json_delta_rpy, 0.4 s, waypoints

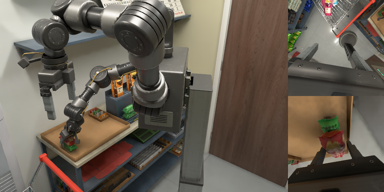R 635 -66 925, 50 -27 -82, 48 88 0, 66. L 296 448 1474, 0 0 -100, 0 -100 0, 110. Base. Camera -71 1017 1822, 19 -87 -45, -98 -21 0

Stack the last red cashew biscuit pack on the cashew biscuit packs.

{"right": {"position": {"x": 0.0, "y": 0.2, "z": 1.1}, "rotation": {"roll": 0.0, "pitch": -0.1, "yaw": 0.0}, "grip": 0.23}, "left": {"position": {"x": -0.3, "y": 0.2, "z": 0.0}}, "base": {"forward": 0.0, "left": -0.1, "turn_left": 0.0}}
